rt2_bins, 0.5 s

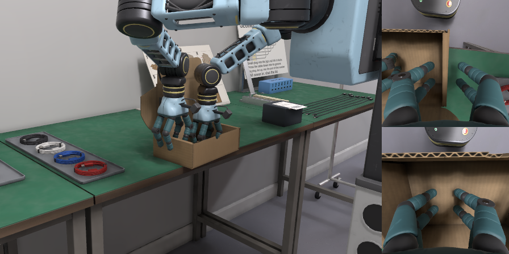R 466 -25 18, -2 0 -100, -7 100 0, 30, tips 19 -23 131, 19 23 131, -19 23 131, -19 -22 131. L 457 128 63, 1 -1 -100, -8 100 -1, 42, tips 18 30 131, 19 -28 131, -19 -28 131, -19 30 131. Base. Camera -353 907 426, 66 -70 -27, -72 -70 3

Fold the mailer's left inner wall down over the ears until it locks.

0 128 128 128 128 128 128 186 128 128 128 128 128 128 128 128 128 128 126 128 128 133 138 129 129 123 154 128 128 128 128 127 128 128 127 128 128 128 128 128 128 128
